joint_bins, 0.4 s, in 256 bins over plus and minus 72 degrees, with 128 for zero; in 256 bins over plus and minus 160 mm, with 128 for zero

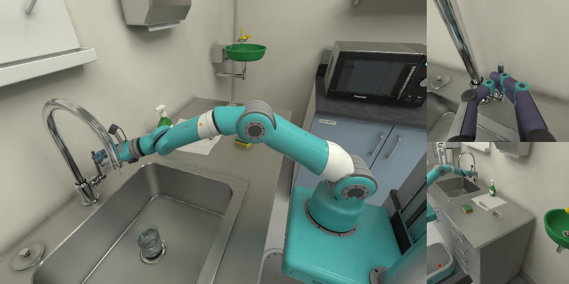R joints -11 53 62 127 16 -49, 758 185 1041, 89 37 -27, 38 -92 -1, 0, tips 0 -1 120, 10 -5 120, -10 -1 122. Torso joints 524. Camera 235 493 1429, 33 -76 -57, -92 -38 -2

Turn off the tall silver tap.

128 131 122 117 126 140 0 128 128 128 128 127 128 128 128 128 128
